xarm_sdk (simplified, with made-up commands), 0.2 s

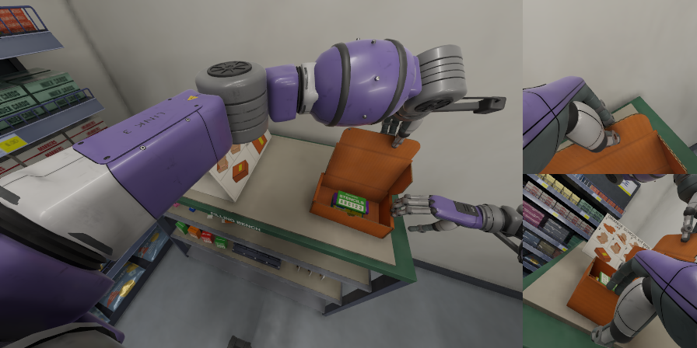R 494 -269 946, 4 54 -84, 6 84 54, 60, tips 15 9 124, 21 84 125, 4 85 125, -12 85 122. L 594 -171 1127, 12 -18 -98, -99 8 -13, 0, tips 15 -39 124, 20 -52 125, 4 -52 125, -13 -51 123. Base. Head 20 46. Camera 123 28 1392, 65 24 -72, 34 -94 0
right.set_servo_cartesian([493.8, -268.8, 945.6, 147.2, 0.3, 175.7])
right.set_gripper_position(533)
right.move_thumb(15.2, 9.3, 124.4)
right.move_index(21.0, 83.8, 125.2)
right.move_middle(4.2, 85.0, 125.4)
right.move_ring(-12.1, 85.2, 121.5)
left.set_servo_cartesian([594.1, -170.6, 1126.7, -172.1, -9.9, -95.9])
left.set_gripper_position(0)
left.move_thumb(15.2, -38.9, 124.4)
left.move_index(19.7, -51.8, 124.8)
left.move_middle(4.0, -51.8, 125.3)
left.move_ring(-13.0, -51.5, 122.9)
base.move(0.0, 0.0, 0.0)
head.move(20.1, 46.1)

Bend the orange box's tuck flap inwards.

right.set_servo_cartesian([493.4, -269.0, 941.2, 148.0, -0.1, 175.6])
right.set_gripper_position(503)
right.move_thumb(15.3, 9.1, 124.4)
right.move_index(21.0, 83.6, 126.0)
right.move_middle(4.0, 78.5, 125.4)
right.move_ring(-12.1, 85.1, 121.5)
left.set_servo_cartesian([594.9, -170.5, 1126.8, -172.2, -9.8, -95.7])
left.move_thumb(19.3, -69.2, 108.7)
left.move_index(19.2, -36.8, 118.0)
left.move_middle(5.1, -43.5, 121.1)
left.move_ring(-12.0, -44.5, 119.9)
base.move(0.0, 0.1, 0.0)
